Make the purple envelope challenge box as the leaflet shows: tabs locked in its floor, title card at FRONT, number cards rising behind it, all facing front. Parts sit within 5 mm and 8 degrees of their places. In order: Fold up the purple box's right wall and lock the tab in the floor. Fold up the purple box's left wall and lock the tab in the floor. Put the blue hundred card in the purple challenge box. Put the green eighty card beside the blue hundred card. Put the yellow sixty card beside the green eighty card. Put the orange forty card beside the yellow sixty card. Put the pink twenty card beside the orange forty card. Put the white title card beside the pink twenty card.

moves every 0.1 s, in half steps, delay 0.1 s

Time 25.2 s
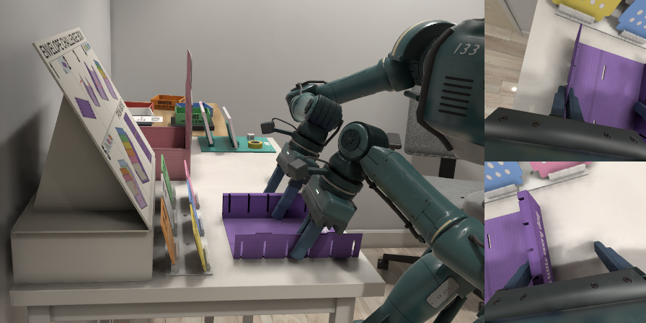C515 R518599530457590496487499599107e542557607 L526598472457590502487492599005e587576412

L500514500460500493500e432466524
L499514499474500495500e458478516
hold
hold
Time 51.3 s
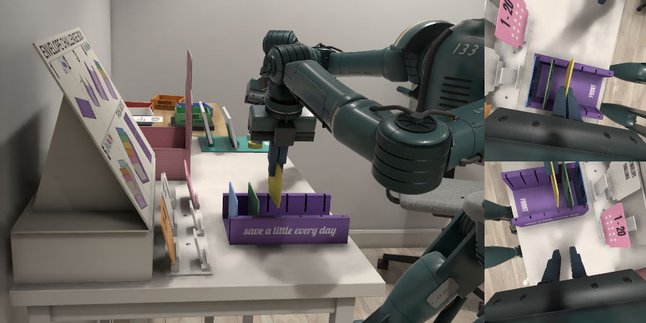C515 R515570545488592464402483488018e553535631 L518574504495595532599501513002e554540421

L500530500
L500518500
hold
hold
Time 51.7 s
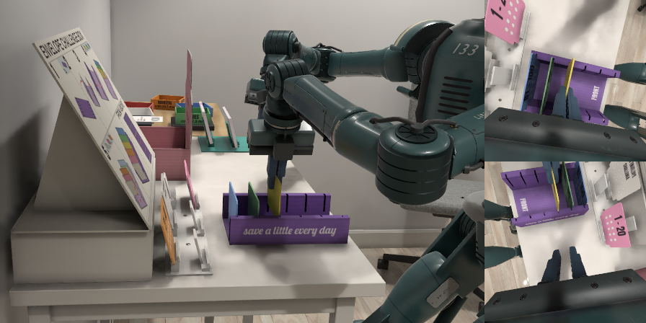C515 R515570545488592464402483488018e553535631 L518579503495594533599501514002e555543421

hold
L500516500
L500532500
L499538501
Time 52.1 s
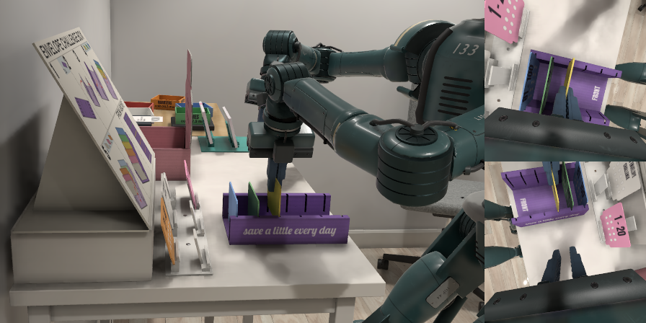C515 R515570545488592464402483488018e553535631 L518581503495594532599500514002e555543421

L499530501500500500516
L500518500
hold
L500500500
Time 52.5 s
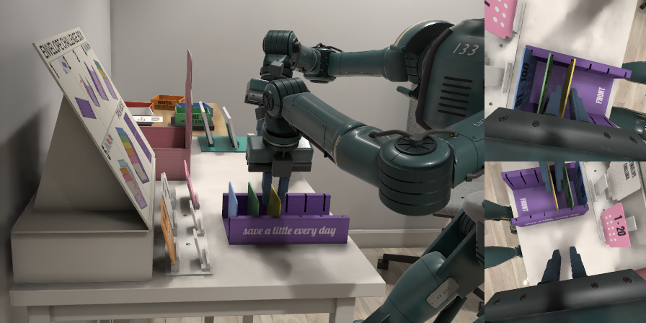C515 R515570545488592464402483488018e553535631 L518587503495595532599500514018e556546421

L500494500
L500470500
L496444496
L472444474499500501500
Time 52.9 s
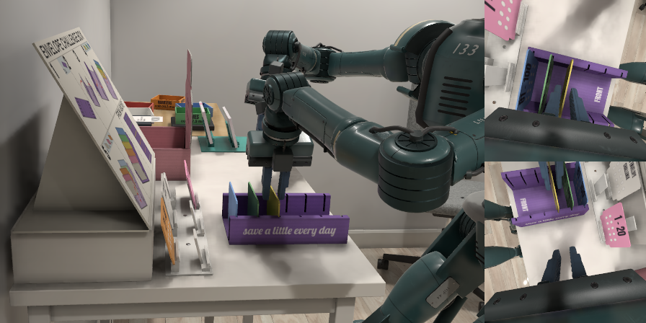C515 R515570545488592464402483488018e553535631 L517582503495594532599501514018e556545421

L444460449
L428476434501500501500
L422484428
L421488427500500503500
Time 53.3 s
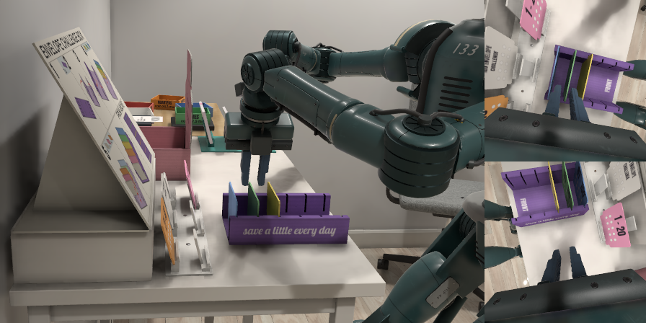C515 R515570545488592464402483488018e553535631 L505574492494594532599502514018e555540419

L421488427
L421490427
L421490430497502503500
L422490431499502504500
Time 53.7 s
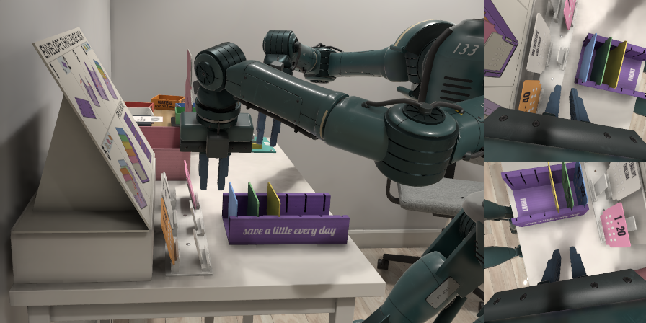C515 R515570545488592464402483488018e553535631 L488572476493594532599503514018e554536420

L425490434
L440492444
L456494462
L477498481
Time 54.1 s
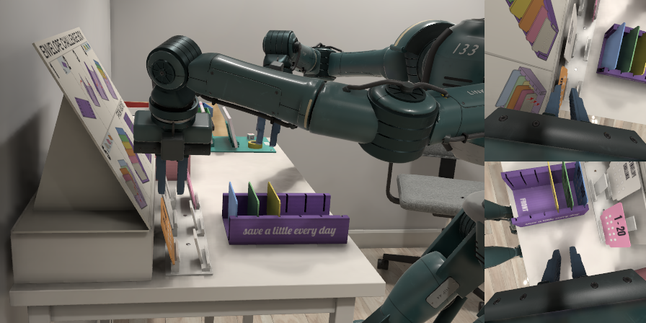C515 R515570545488592464402483488018e553535631 L473569463492595532599504513018e550531427

L491500495
L499502499
hold
hold
L500500500
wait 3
L504522498500498503500
